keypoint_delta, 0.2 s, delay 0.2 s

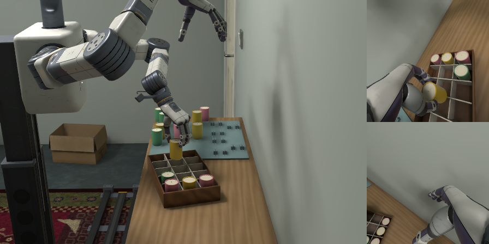R 47 237 1356, 0 100 0, 100 0 6, 96, tips 15 -12 123, 21 106 124, 4 106 125, -13 107 122, -28 104 102. L -39 633 1531, -1 100 1, -80 -1 60, 39, tips 15 -18 125, 24 -73 126, 7 -73 125, -10 -42 56, -22 -41 51. Base. Camera 786, -1 34 94, 100 2 0

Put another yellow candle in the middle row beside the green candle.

R499500500501500500501499500 L527505422512500485492499510t501487498i499507498m500507498r499498499l501501500 B500500500
